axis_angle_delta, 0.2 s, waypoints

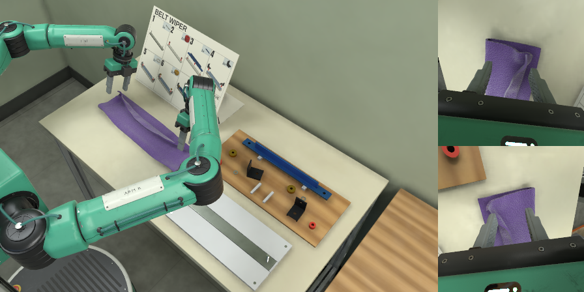R 611 -176 63, -41 -2 -91, -91 -3 41, 46. L 628 205 62, -38 5 -92, 92 -10 -39, 60. Base. Camera 63 -837 1131, 45 42 -79, 67 -74 -1

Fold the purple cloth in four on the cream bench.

right position: -1.0 -2.9 1.8; rotation: 0.03 -0.53 0.85 5.9
left position: -0.2 0.4 0.6; rotation: -0.11 -0.33 -0.94 19.7
base: 0.0 0.0 0.0
